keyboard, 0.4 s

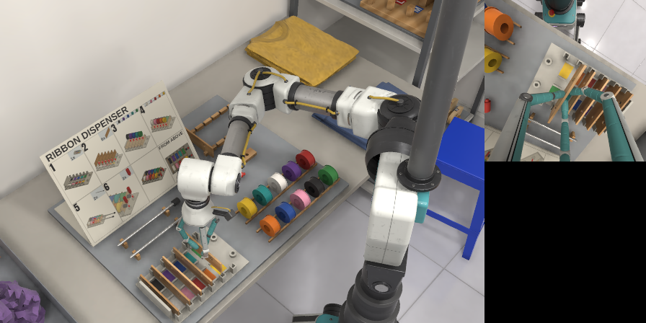R -112 1353 893, 0 100 0, -70 0 -71, 12, tips 0 -6 199, 13 7 199, -14 7 200. Base. Camera 1449, 0 75 66, 100 0 0

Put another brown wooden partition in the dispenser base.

> d1 f20 i1 q1 x12
